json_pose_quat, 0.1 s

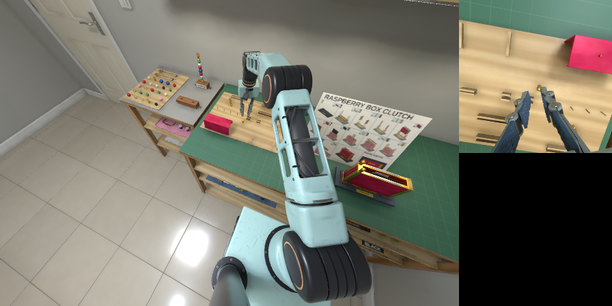R 610 340 99, -1 -1 -100, -43 90 0, 23. Base. Camera -18 163 719, 48 21 -85, 40 -91 0
{"arm": {"position": [0.610, 0.340, 0.099], "rotation": [0.004, 0.222, -0.975, 0.003], "gripper": 0.023}, "base": [0.000, 0.000, 0.000]}

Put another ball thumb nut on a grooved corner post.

{"arm": {"position": [0.613, 0.351, 0.073], "rotation": [0.000, 0.264, -0.965, 0.002]}}
